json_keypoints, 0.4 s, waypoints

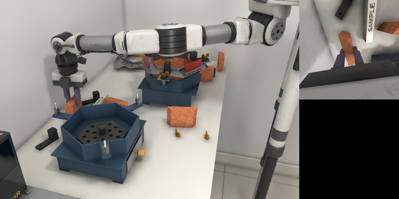R 824 349 850, 0 0 -100, -96 -29 0, 26. Base. Camera 169 1021 1369, 39 -78 -50, -89 -45 0
{"arm": {"points": [823.9, 348.4, 969.7, 845.5, 355.2, 849.6, 801.7, 342.0, 849.7]}, "base": [0.0, 0.0, 0.000]}

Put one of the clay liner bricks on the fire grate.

{"arm": {"points": [794.7, 375.7, 1041.2, 804.0, 378.6, 921.2, 784.7, 373.2, 921.2]}, "base": [0.1, 0.0, 0.000]}
